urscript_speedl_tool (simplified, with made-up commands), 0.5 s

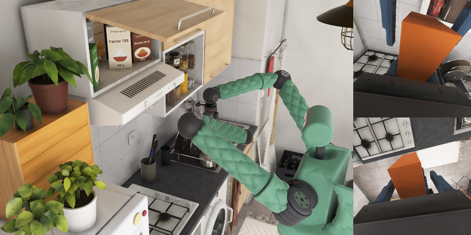R 179 945 1827, -1 100 0, 44 0 90, 90. L 181 995 1825, -87 25 42, 44 1 90, 50. Camera 1524, 0 43 90, 100 0 0

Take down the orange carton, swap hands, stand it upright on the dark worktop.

right: speedl(in_tool([0.000, 0.003, -0.001, 0.00, 0.00, 0.00]), a=5)
right: rq_move(145)
left: speedl(in_tool([0.000, 0.001, 0.000, 0.00, 0.00, 0.00]), a=5)
left: rq_move(145)
